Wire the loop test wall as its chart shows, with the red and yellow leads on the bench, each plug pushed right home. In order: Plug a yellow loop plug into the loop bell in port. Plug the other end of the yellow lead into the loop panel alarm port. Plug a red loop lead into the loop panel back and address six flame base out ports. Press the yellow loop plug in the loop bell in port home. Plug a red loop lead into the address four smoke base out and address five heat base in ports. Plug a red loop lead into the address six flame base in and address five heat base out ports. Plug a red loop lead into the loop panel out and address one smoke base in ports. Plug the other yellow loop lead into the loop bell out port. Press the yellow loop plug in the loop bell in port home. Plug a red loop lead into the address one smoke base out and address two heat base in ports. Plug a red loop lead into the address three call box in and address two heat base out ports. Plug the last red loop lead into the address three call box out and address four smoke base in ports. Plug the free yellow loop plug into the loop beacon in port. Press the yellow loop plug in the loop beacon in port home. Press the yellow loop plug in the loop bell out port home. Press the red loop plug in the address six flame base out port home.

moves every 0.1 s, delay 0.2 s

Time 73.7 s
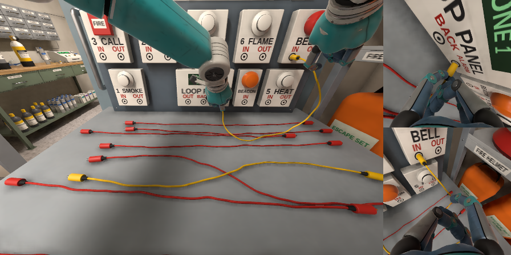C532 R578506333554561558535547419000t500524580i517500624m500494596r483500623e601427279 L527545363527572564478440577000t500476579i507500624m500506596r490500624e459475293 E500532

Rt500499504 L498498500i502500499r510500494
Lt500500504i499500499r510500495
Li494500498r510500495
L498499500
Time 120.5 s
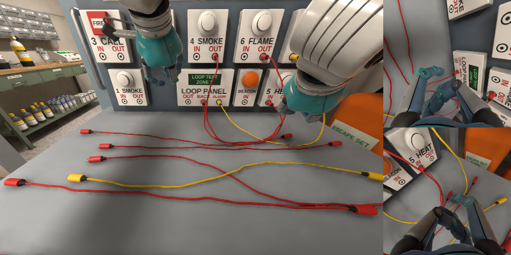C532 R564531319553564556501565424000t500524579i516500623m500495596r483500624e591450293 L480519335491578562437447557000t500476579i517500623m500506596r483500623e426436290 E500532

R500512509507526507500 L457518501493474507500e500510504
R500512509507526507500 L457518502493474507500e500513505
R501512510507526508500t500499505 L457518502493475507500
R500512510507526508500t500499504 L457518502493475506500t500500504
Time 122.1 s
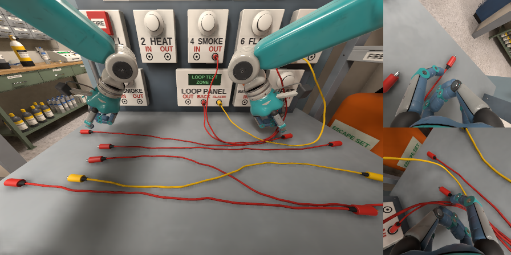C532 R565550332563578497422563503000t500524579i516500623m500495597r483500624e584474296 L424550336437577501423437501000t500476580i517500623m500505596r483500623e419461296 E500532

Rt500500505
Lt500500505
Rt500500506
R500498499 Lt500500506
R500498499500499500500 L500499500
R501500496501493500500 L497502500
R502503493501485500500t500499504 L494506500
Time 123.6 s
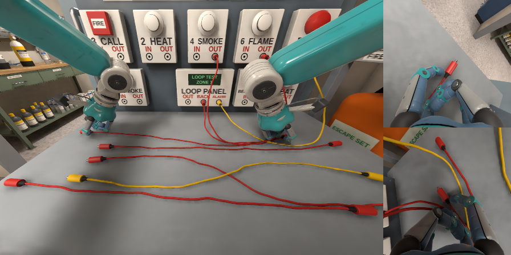C532 R570557330560578518426563477000t500524579i516500623m500495596r483500624e592475294 L418558337437578500422437501000t500477579i517500623m500506596r483500623e416467296 E500532

hold
Rt500499504
R500499499 Lt500500504
Lt500501504
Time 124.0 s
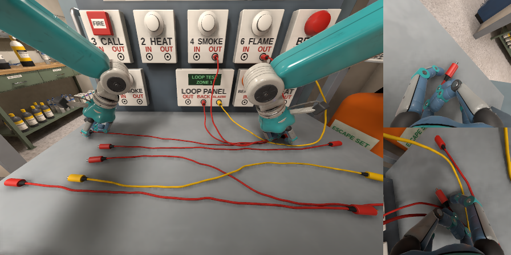C532 R570558330560578518425563478000t500524580i516500623m500495597r483500624e592475294 L418558337437578500422437501000t500476580i517500623m500505596r483500623e416467296 E500532

hold
Rt500500505
Lt500500505
Rt500500506
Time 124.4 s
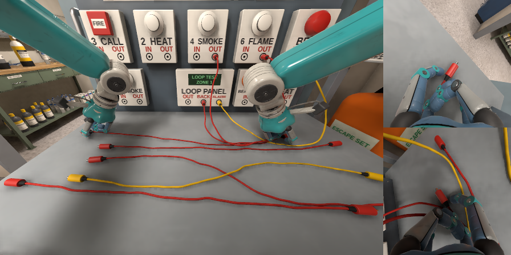C532 R570558330560578518425563478000t500523579i516500623m500494596r483500624e592475294 L418558337437578500422437501000t500477579i517500623m500505596r483500623e416467296 E500532

hold
L501499499500501500500
L502499499500502500500
Rt500499504
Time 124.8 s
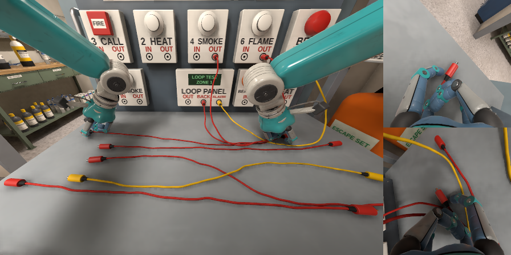C532 R570558330560578518425563478000t500524580i516500623m500495597r483500624e592475294 L418558337437578500422437501000t500476579i517500623m500506596r483500623e416467296 E500532

L501498500
Lt500501504
hold
Rt500500505 Li495500500r505500500
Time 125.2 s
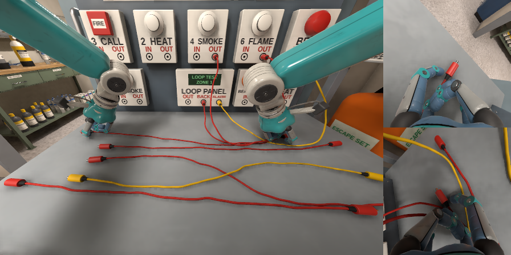C532 R570558330560578518425563478000t500523579i516500623m500495597r483500624e592475294 L418558337437578501422437502000t500476580i517500623m500505596r483500623e417467296 E500532

Lt500500505i494500500r506500500
Rt500500506 Li494500500r506500500
Lt500500506i494500500r506500500
Li494500500r506500500
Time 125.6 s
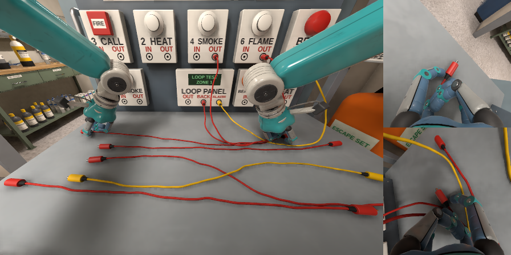C532 R570558330560578518425563478000t500524579i516500623m500494596r483500624e592475294 L418558337437578501422437502000t500476579i512500623m500506596r488500623e417467296 E500532

hold
Rt500499504
Lt500500504i495500499r505500498
Lt500501504i493500498r507500497
Li492500497r509500496
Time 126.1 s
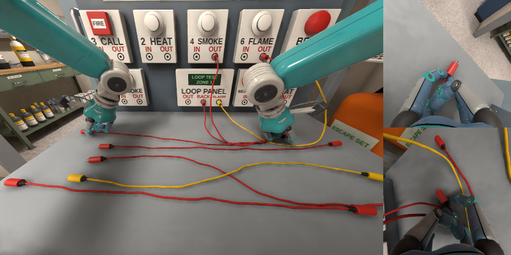C532 R570558330560578518425563478000t500524579i516500623m500495597r483500624e592475294 L418558337437578501422437502000t500476580i509500624m500505596r491500624e417467296 E500532

Rt500500505 Li490500495r510500495
Lt500500505i490500494r511500494
Rt500500506
Ri495500500r505500500
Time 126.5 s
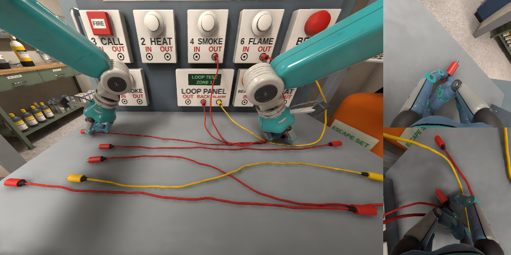C532 R570558330560578518425563478000t500524579i516500623m500494596r483500624e592475294 L418558337437578501422437502000t500477579i508500624m500506596r492500624e417467296 E500532

Ri494500500r506500500
Ri494500500r506500500
Rt500499504i493500499r507500499
hold
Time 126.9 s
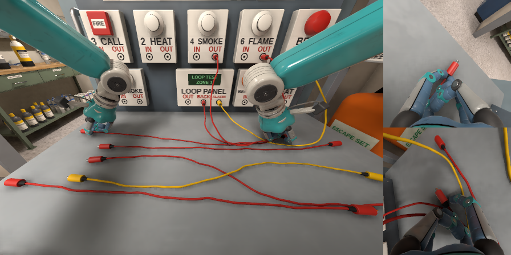C532 R570558330560578518425563478000t500524580i513500624m500495597r487500624e592475294 L418558337437578501422437502000t500476579i508500624m500505596r492500624e417467296 E500532

hold
Ri497500499r504500499
Rt500500505i495500500r506500499
Ri494500499r508500498
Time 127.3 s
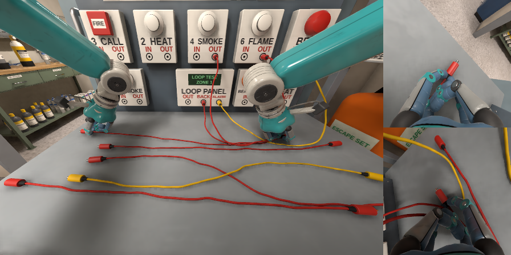C532 R570558330560578518425563478000t500523579i509500623m500495596r491500624e592475294 L418558337437578501422437502000t500476580i508500624m500505596r492500624e417467296 E500532

Rt500500506i492500498r509500497
Ri491500496r510500496 L500499499
Ri491500495r510500494
hold
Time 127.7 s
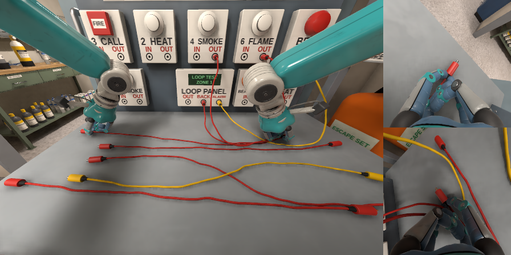C532 R570557330560578518425563478000t500524580i508500625m500494596r492500625e592475295 L418558337437578501422437502000t500476579i508500624m500505596r492500624e417467296 E500532

Rt500500505i506500501r493500501
Rt500499504i506500501r494500501
Ri506500500r494500500
Ri506500500r494500500
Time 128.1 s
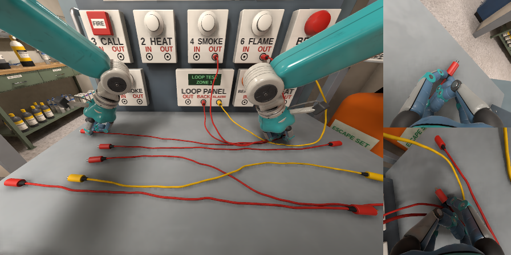C532 R570558330560578518426563478000t500524580i509500625m500495597r490500625e592475295 L418558337437578501422437502000t500476580i508500624m500505596r492500624e417467296 E500532

Rt500500505i506500500r493500500
Ri506500500r496500500
Ri503500499r498500499
hold
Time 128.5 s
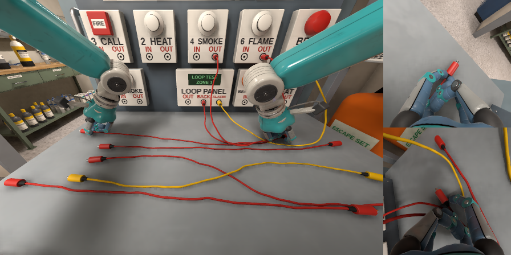C532 R570558330560578518425563478000t500524579i516500625m500494596r483500625e592475294 L418558337437578501422437502000t500476580i508500624m500505596r492500624e417467296 E500532

hold
Rt500500506
Rt500500505
Rt500499504
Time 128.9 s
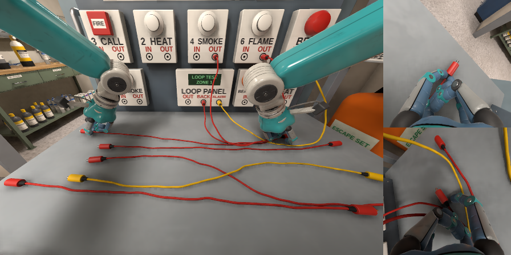C532 R570558330560578518425563478000t500524580i518500624m500495597r482500624e592475294 L418558337437578501422437502000t500476579i508500624m500505596r492500624e417467296 E500532

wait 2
R496494498t500500505
R492487497i500500499
R496481498t500500506
R505479501
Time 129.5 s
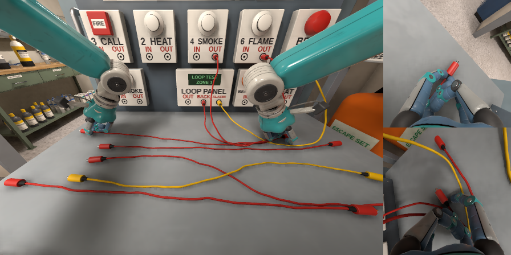C532 R569556330560578518426563478000t500524579i518500624m500494596r482500624e591474295 L418558337437578501422437502000t500476580i508500624m500505596r492500624e417467296 E500532

R516486504
R523497507e513495496
R520509506t500499504e508502497
R511516503
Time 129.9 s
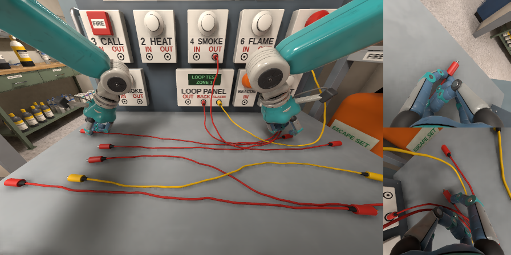C532 R573550331560578518426563478000t500524580i518500623m500495597r482500624e596470293 L418558337437578501422437502000t500476579i508500624m500505596r492500624e417467296 E500532

R502516500
R496513497
R491506497t500500505
R487501495
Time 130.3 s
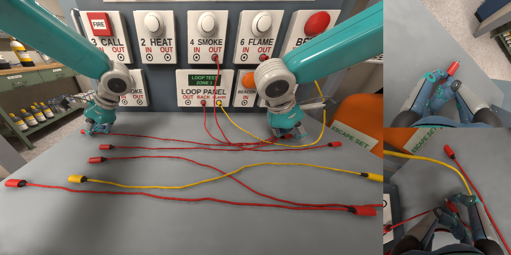C532 R577557332560578518426563478000t500523579i518500623m500495596r482500624e595474293 L418558337437578501422437502000t500476580i508500624m500505596r492500624e417467296 E500532

R487499494t500500506
R489498495r499500499
R493498497
R497498498
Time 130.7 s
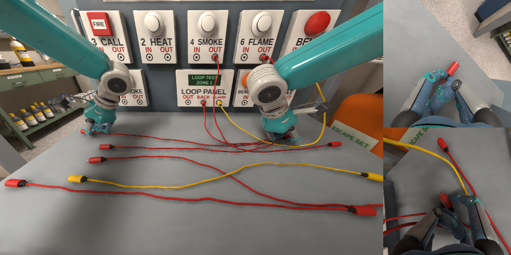C532 R572558331560578518426563478000t500524579i518500623m500494596r482500624e592475294 L418558337437578501422437502000t500476579i508500624m500505596r492500624e417467296 E500532

Rt500499504
hold
hold
Ri494500500r506500500
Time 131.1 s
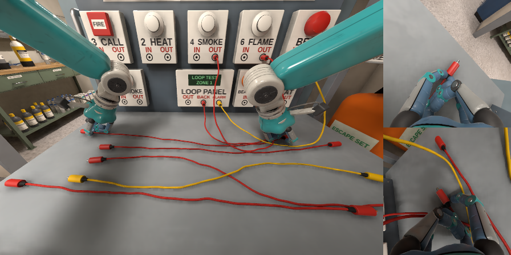C532 R570558330560578518426563478000t500524579i518500623m500495597r481500623e592475294 L418558337437578501422437502000t500476580i508500624m500505596r492500624e417467296 E500532

Rt500500505
Ri494500500r506500500
Rt500500506i494500500r506500500
Ri494500500r506500500
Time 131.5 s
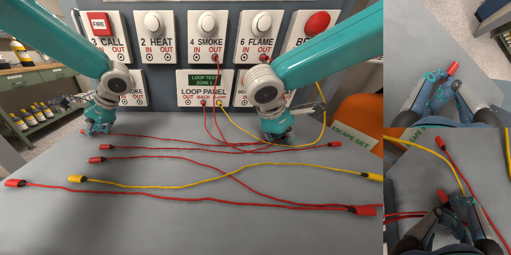C532 R570558330560578518426563478000t500524579i513500623m500495596r486500623e592475294 L418558337437578501422437502000t500476579i508500624m500505596r492500624e417467296 E500532

Rr506500500
hold
Rt500499504i495500499r506500499
Ri493500498r508500498
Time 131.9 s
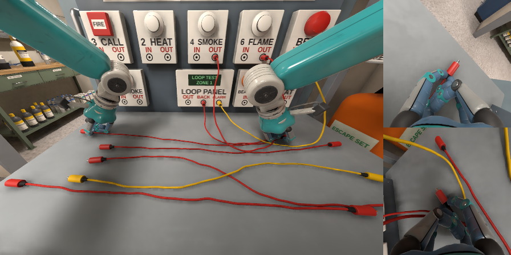C532 R570558330560578518426563478000t500524580i509500624m500495597r490500624e592475294 L418558337437578501422437502000t500476579i508500624m500505596r492500624e417467296 E500532

Ri491500497r509500497
Ri490500496r510500496
Rt500500505i489500494r511500494
Rr510500494 L500498499
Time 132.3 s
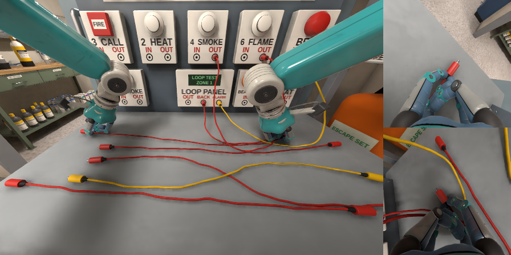C532 R570558330560578518426563478000t500523579i508500625m500495596r492500625e592475294 L418558337437578501422437502000t500476580i508500624m500505596r492500624e417467296 E500532

R500496497 L500495496
R499492493 L501491492
R498485487500499500500 L502485485501501499500
R497481479499498499500 L502481477501503499500
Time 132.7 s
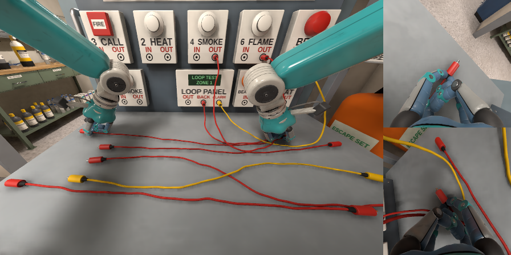C532 R570557329560578518426563478000t500524579i508500624m500495596r492500624e592474294 L418557336437578501422437502000t500476579i508500624m500505596r492500624e416466295 E500532

R497478469497496496500 L501478465502506498500e482467491
R496478459496494494500e502484500 L501477454503509497500e477463487
R496478452495491493500e498485500 L501478445504512495500e475465484
R497480449493489491500 L503480442505514494500
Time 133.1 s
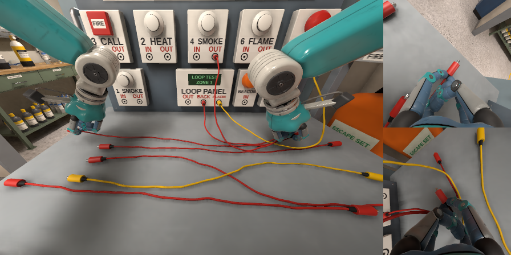C532 R569547314563575520432566469000t500524580i508500624m500495597r492500624e595468294 L419547320441580511420440508000t500476580i508500624m500505596r492500624e408452292 E500532

R500484456492487490500e481478504 L511481449505515494500
R503487470492487489500e472472505 L521481464505516494500
R506491487491487488500e477480504 L533482488506517494500
R510496499490486488500 L545482508506518494500
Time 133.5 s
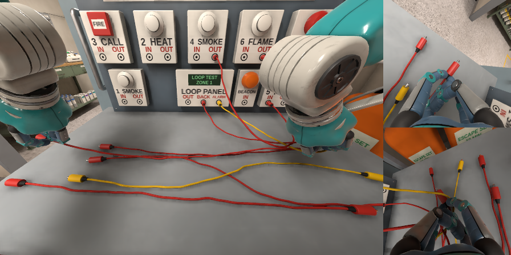C532 R569540300569568525447570453000t500524579i506500623m500495596r489500625e588458295 L424540303452583528419446520000t500476579i508500624m500505596r492500624e401441286 E500532

R513499509490485488500 L555481514506518494500
R514501515490485488500 L558482512506518493500
R512499519490485487500 L558482513507519493500
R512498521490484487500 L557482515507519493500
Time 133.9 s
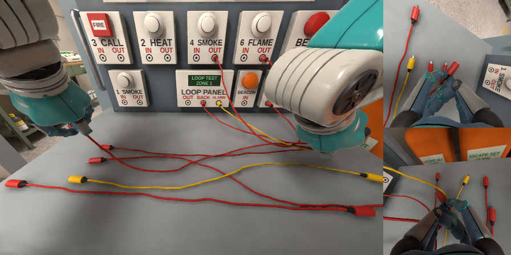C532 R574541303574560531472569434000t500524580i506500623m500495597r490500625e584457296 L446534308470583547421451537000t500476579i508500624m500505596r492500624e410438288 E500532

R513498520491484488500 L558482518507518493500e525494502
R513498519491484488500e501500499 L558482519506518493500e524495501
R513498519491484488500e502500499 L558482519506518494500e522497502
R513498519491485488500 L558481520506517493500e521500502
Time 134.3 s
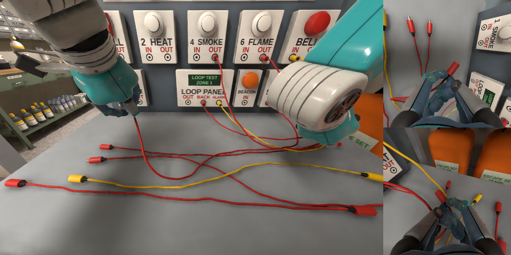C532 R579540312576551541501562421000t500524580i506500624m500495597r490500625e583455296 L471526316492580560429454553000t500476580i508500624m500505596r492500624e421435289 E500532

R513498519491485488500 L558482520506516493500e523501502
R513498519491485488500 L558482520506516494500
R513498520491485488500e503497499 L558482520506516494500
R512499521491486489500e512502498 L558483519506515494500
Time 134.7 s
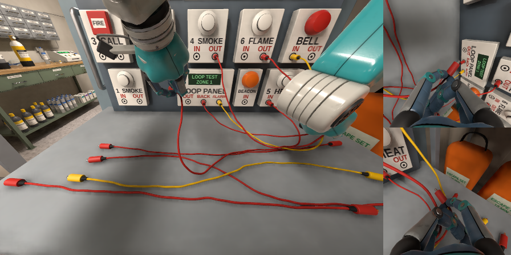C532 R585539321574544552530548417000t500524579i506500624m500495596r490500625e583453295 L497519325515574565439455565000t500476579i508500624m500505596r492500624e431435290 E500532

R510501524493488491500e518509498 L557483520506515494500
R508503528495491493500e519515498 L558482520506515494500
R506505533497495496500e518518498 L555482522505514495500
R503506537499497498500e516522498 L551485523505514495500
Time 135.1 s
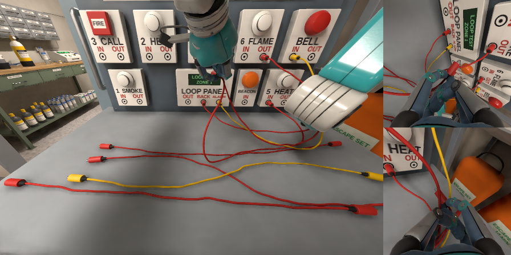C532 R589540332569540560550533420000t500524580i506500624m500495597r490500625e589457295 L523512334536567566451454574000t500476580i508500624m500505596r492500624e442439291 E500532

R502506537e510521499 L541486528504511495500
R501506534500500500500e500516501 L530491531503508497500
R500505528 L516494532502504498500
R499504522 L507496529501502499500
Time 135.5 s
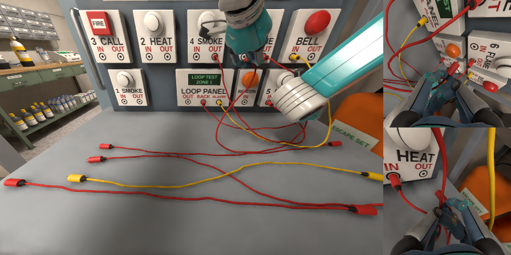C532 R590543348569539561552531421000t500524579i506500624m500495596r490500625e593465294 L541507346550561562461452579000t500476579i508500624m500505596r492500624e452443290 E500532

R500502514 L501498521
R500501508 L500498513
R500500504 L500498506
L500498501
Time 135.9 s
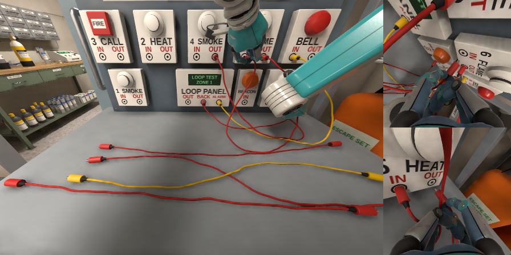C532 R590545355569539561552531421000t500524580i506500624m500495597r490500625e590468295 L543506356551560561462452579000t500476579i508500624m500505596r492500624e456447290 E500532

hold
hold
hold
R500497502 L500499503499500500500
R501497506500502500500 L500499507497501500500
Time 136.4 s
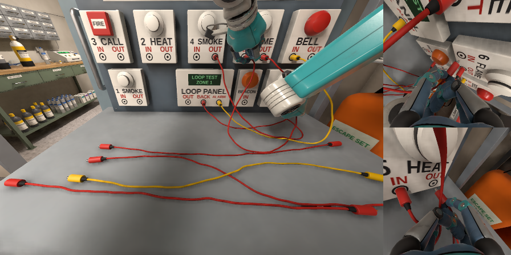C532 R590546356569539561552532421000t500524580i506500624m500495597r490500625e590469295 L543506357551560561462452579000t500476580i508500624m500505596r492500624e457448290 E500532

R500497509 L500499508497502500500
R500498509 L499499508498502500500
R500498507500501500500 L500498506
R500498504 L500498505
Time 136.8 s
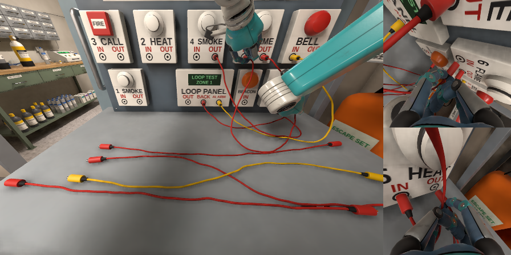C532 R591545359570539560551531420000t500524580i506500624m500495597r490500625e589469295 L543506360553562558463455582000t500476579i508500624m500505596r492500624e457451291 E500532

L500498503500499500500
R500498502
hold
hold
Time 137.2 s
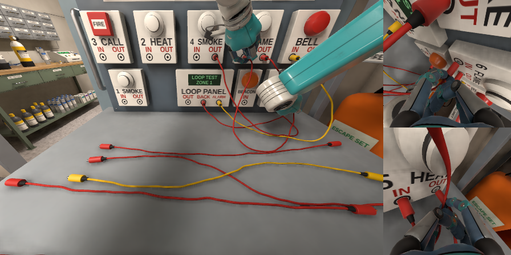C532 R591545360570539559550531419000t500524580i506500624m500495597r490500625e588470296 L544506361552563558463456582000t500476580i508500624m500505596r492500624e458453291 E500532

hold
R499499503 L498497503
R499499505 L497496505
R500499508 L497496508
R500499510 L498498511t500500506i498500499r502500499
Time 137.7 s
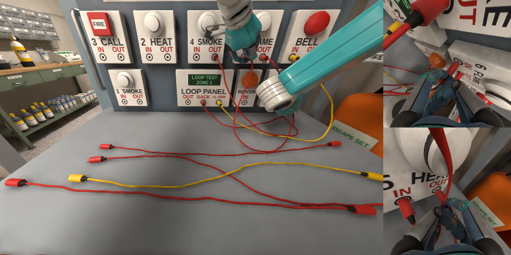C532 R590545361570539559550531419000t500524579i507500624m500495596r491500625e588471296 L543506362553563557463456582000t500476579i508500624m500505596r492500624e457453292 E500532

R500499510i500500499 L499499510i496500498r503500498
Rt500499504 L498499509t500501504i495500497r504500497
R500498504i499500498 L498500504i493500496r505500497
R500497500i496500497 L498499501i492500495r506500496
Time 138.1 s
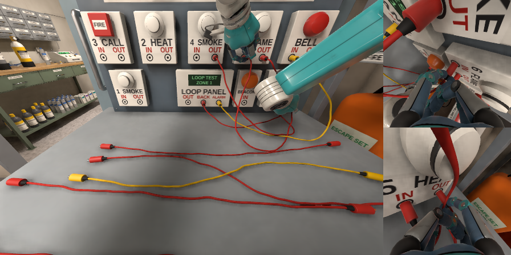C532 R590546363570539559550531419000t500524580i509500624m500495597r493500624e587472296 L543506364553563557464456582000t500476580i509500624m500505596r492500623e458455292 E500532

Rt500500505i493500496 L499499500i490500495r508500496
Ri490500496 L499498500
hold
hold
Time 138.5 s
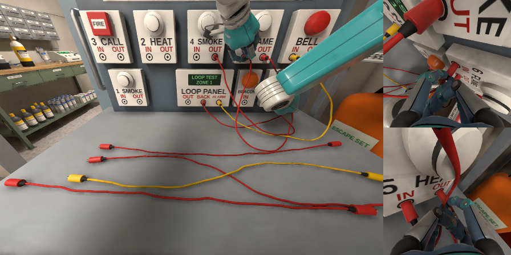C532 R590546362570539559551531420000t500524579i509500624m500495596r493500624e587471296 L543506363552563558463456582000t500477579i508500623m500506596r491500624e457454292 E500532

Lt500500506i506500500r494500500
Lm500506490
Li506500500r494500500
Lt500500504i506500500r493500500
Li505500500r496500500
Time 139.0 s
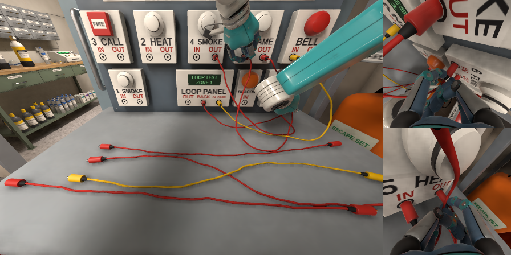C532 R590546362570539559551531420000t500524580i509500624m500495597r492500624e587471296 L543506363552563558463455582000t500476580i512500623m500505596r486500623e457454292 E500532

L500499499r498500500
Li502500500
Lt500500505
hold
hold
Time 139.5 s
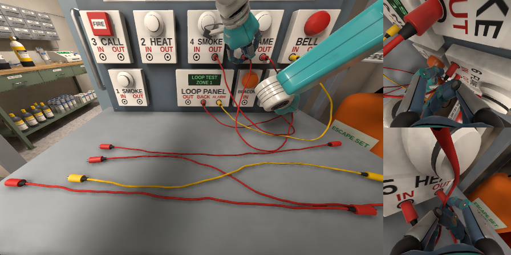C532 R590546362570539559550531419000t500524579i509500624m500495596r492500624e587471296 L543506363552563558463456582000t500476579i517500623m500505596r483500623e457454292 E500532

Rt500500506i506500500r494500500
hold
Rt500499504r494500500
Ri507500501m500494490r494500500
Ri503500501r493500501 Lt500501504
Ri502500500m500494490r496500500
